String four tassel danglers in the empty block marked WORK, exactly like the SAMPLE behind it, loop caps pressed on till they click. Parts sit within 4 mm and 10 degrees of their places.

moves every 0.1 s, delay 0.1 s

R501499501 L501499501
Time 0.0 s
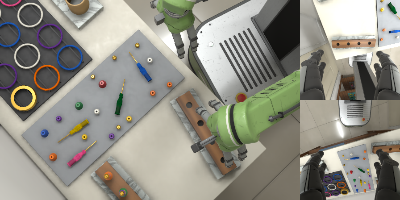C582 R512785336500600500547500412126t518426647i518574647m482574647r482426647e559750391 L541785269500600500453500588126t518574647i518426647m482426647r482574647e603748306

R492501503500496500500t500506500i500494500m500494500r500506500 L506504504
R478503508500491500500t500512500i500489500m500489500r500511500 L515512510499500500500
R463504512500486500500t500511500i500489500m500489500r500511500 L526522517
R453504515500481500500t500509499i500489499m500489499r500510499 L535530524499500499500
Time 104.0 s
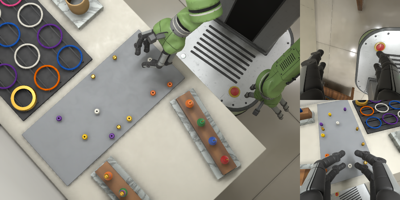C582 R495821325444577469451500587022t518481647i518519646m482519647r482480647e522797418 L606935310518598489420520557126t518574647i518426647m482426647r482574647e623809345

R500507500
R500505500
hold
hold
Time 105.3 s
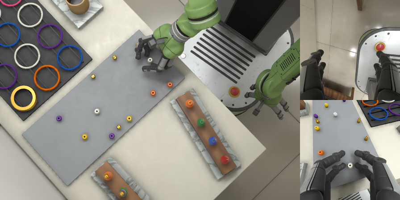C582 R495830325444577468451500587022t518481647i518519646m482519646r482480646e522798419 L606935310518598489420520557126t518574647i518426647m482426647r482574647e623809345

hold
hold
Rr500501500
hold
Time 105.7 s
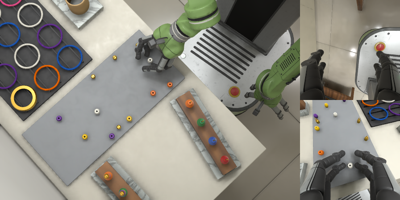C582 R495830325444577468451500587022t518481647i518519646m482519646r482480646e522798419 L606935310518598489420520557126t518574647i518426647m482426647r482574647e623809345

Rt500506499i500496500m500496500r500504500
Rr500505500
Rt500506500i500495500m500495500
Rt500504500i500495500m500495500r500505500
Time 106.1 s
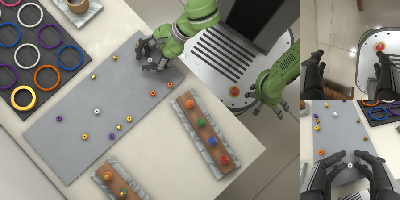C582 R495830325444577469451500587014t518486646i518516646m482517646r482484646e522798419 L606935310518598489420520557126t518574647i518426647m482426647r482574647e623809345

Rt500504500i500495500m500495500r500505500
Rt500505500i500495500m500495500r500505500
Rt500505500i500495500m500500499r500499500
R500501500t500505500i500495500m500500499r500499499
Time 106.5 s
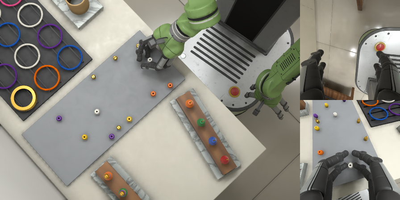C582 R495830325444577468451500587004t518491647i518511647m482515647r482486647e522798419 L606935310517598489420520557126t518574647i518426647m482426647r482574647e623809345

Rt500504500i500495500
Rt500500499i500499500m500499500r500502500
Rt500503498i500495497m500494498r500507498
Ri500495497
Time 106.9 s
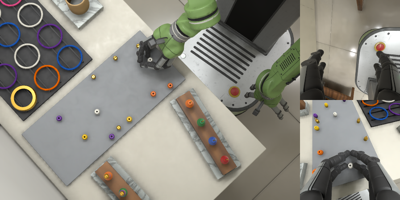C582 R495830325444577469451500587000t518494646i518508647m482515646r482486646e522798419 L606935310518598489420520557126t518574647i518426647m482426647r482574647e623809345

R500500500t500505498i500493496m500491497r500509497
R500498500t500502499i500497499m500495499r500505499
R499495500t500502499
R500491500i500497499
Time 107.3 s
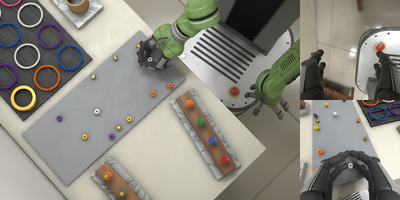C582 R495830325444577469451500587000t518494646i518507646m482514646r482487646e522798419 L606935310518598489420520557126t518574647i518426647m482426647r482574647e623809345

R501483499
R503470498
R507460495m500495498
R516456489500499500500
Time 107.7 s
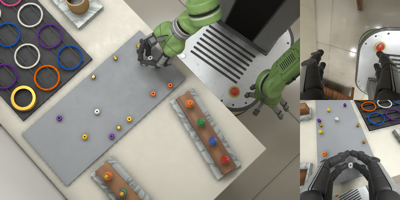C582 R496820324444577468451500587000t518494646i518507646m482515647r482487647e521797415 L606935310518598489420520557126t518574647i518426647m482426647r482574647e623809345

R525459483500498500500
R535468476500497500500
R542479470500497500500
R546489466500496500500
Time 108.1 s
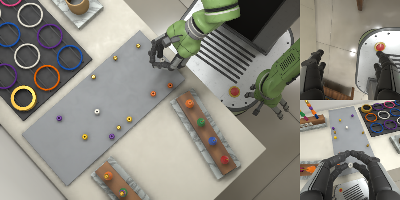C582 R509804316445577466448500585000t518494646i518507646m482514646r482487647e521792398 L606935310518598489420520557126t518574647i518426647m482426647r482574647e623809345

R546495463500496500500
R542498458500496500500
R538498453500495499500
R534498450500495499500
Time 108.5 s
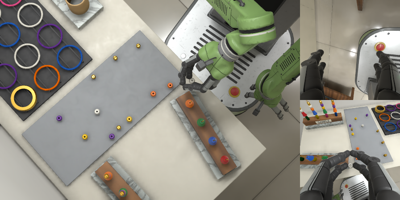C582 R528802299446576464444499583000t518494646i518507646m482514646r482487647e530790378 L606935310518598489420520557126t518574647i518426647m482426647r482574647e623809345

R530499448499495499500
R527499446499495499500
R524499447499495499500
R520499452499496499500
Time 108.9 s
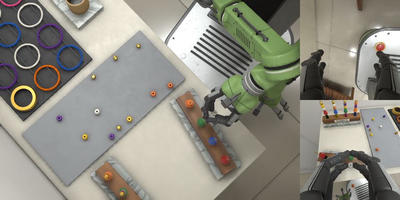C582 R541801276449577461439499579000t518494646i518507646m482514646r482487647e541787358 L606936310518598489420520557126t518574647i518426647m482426647r482574647e623809345

R516499459499496499500
R512499467
R508499475498498499500
R504500483498498499500
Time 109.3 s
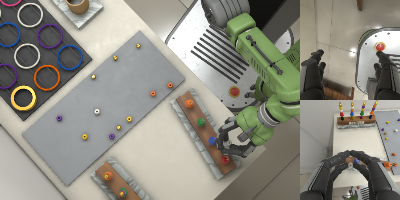C582 R548800260451577460436499577000t518494646i518507646m482514646r482487647e546783347 L606936309517598490420520557126t518574647i518426647m482426647r482574647e623809345

R501500490
R500500495
R500500497500499500500
hold
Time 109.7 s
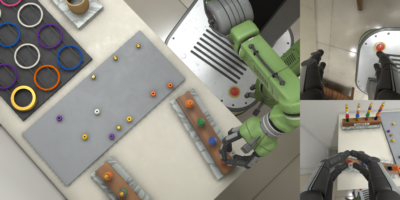C582 R549800255452577458434500576000t518494646i518507646m482514646r482487647e547783344 L606936309518598490420520557126t518574647i518426647m482426647r482574647e623809345

hold
hold
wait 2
R497499497
R494499494
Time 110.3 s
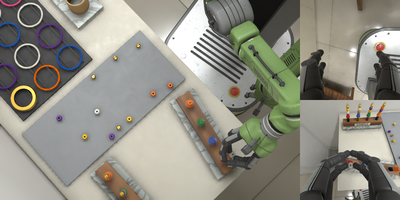C582 R549801255452577458434500575000t518494646i518507646m482514646r482487647e547783344 L606936310517598490420520557126t518574647i518426647m482426647r482574647e623809345

R494500494
R495500495
R496500498
R498502500
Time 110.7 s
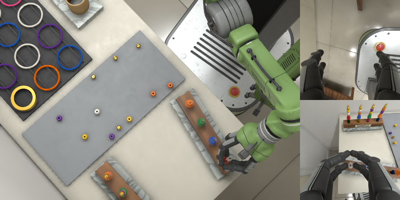C582 R547801252452577458434500575000t518494646i518507646m482514646r482487647e546782342 L606936309517598490420520557126t518574647i518426647m482426647r482574647e623809345

R500504501
R500507501
R500512501
R499516501
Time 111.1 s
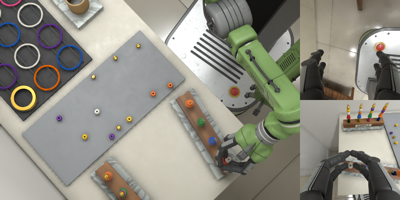C582 R547803252452577458434500575000t518494646i518507646m482514646r482487647e546784343 L606936310517598490420520557126t518574647i518426647m482426647r482574647e623809345

R499516501
R500513502
R500508502
R500502501
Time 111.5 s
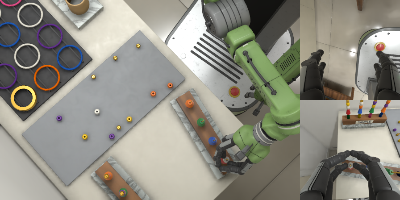C582 R547810252452577458434500575000t518494646i518507646m482514646r482487647e545787344 L606936309517598490420520557126t518574647i518426647m482426647r482574647e623809345

hold
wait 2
Rt500498500i500500499m500498499r500502499
Rt500492500i500507500m500502499r500497499
Rt500488501i500511501m500504500r500494500
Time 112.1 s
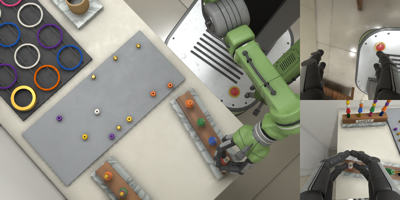C582 R547810252452577458434500575000t518493646i518508646m482515646r482487647e545786344 L606936309517598490420520557126t518574647i518426647m482426647r482574647e623809345

Rt500489501i500511501m500504500r500494500
hold
hold
hold
